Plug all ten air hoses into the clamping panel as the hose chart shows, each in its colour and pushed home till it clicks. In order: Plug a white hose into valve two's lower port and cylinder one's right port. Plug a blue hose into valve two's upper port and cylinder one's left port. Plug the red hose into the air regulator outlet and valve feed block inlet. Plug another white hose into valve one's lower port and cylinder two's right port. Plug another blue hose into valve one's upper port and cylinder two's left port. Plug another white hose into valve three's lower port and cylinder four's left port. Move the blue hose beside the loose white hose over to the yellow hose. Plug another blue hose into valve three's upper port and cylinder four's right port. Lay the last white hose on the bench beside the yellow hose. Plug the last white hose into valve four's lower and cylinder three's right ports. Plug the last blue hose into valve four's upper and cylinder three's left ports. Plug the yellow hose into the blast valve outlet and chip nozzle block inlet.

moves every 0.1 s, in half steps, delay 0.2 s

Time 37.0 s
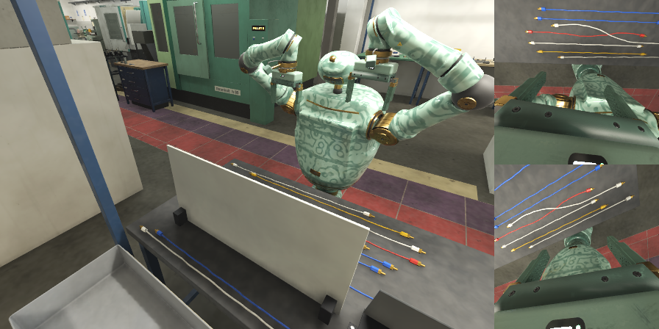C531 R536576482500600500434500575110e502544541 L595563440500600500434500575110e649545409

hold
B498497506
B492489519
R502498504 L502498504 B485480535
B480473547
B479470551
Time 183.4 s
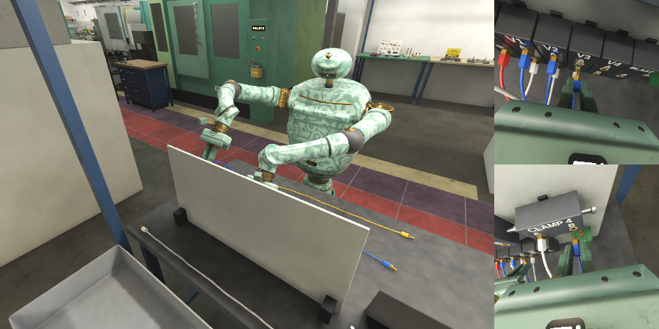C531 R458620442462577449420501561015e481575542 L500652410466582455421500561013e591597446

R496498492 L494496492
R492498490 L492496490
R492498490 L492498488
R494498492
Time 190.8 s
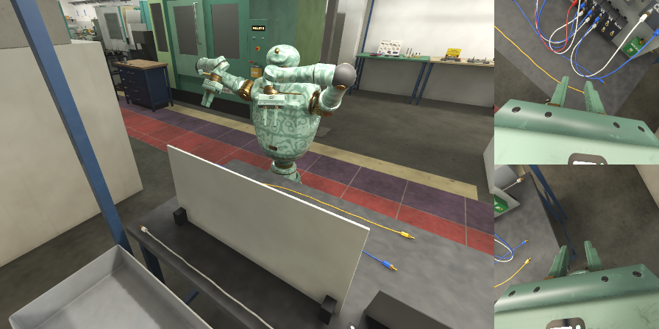C531 R439600563460585465434500575031e428564645 L519600494493583444401500511030e585549489

B495448500
B494449500
B494451500
B495453500
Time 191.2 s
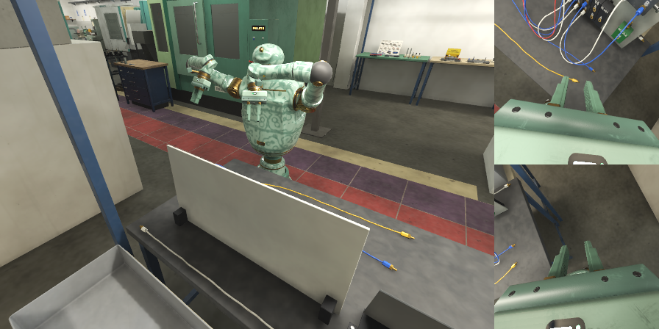C531 R423600579461585465434500575031e411564661 L502600510494583444401500511030e569549505

B495455500
B495458500
B496462500
B497465500
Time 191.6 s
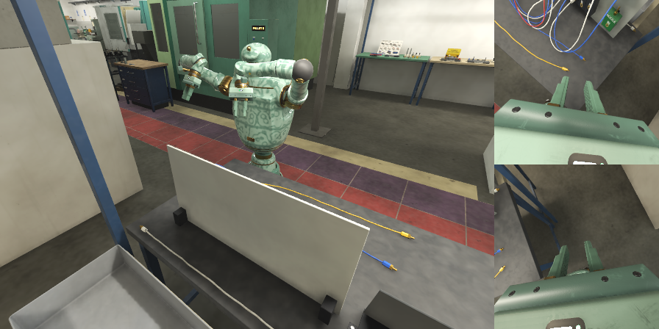C531 R408600593461585465434500575031e397564675 L487600524494583444401500511030e554549518

B497469500
B497473501
B497478501
B498482500
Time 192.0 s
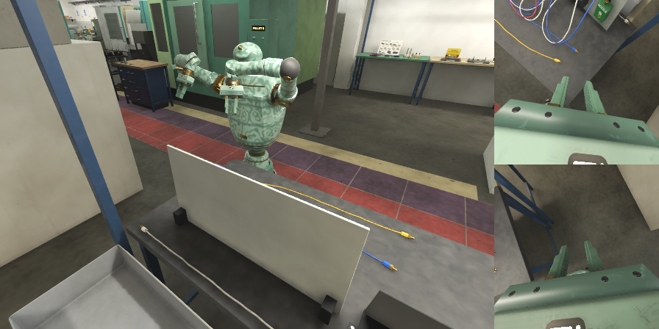C531 R399600601461585465434500575031e388564682 L478600532494583444401500511030e546549526

B499486500
B499491500
hold
B500499500
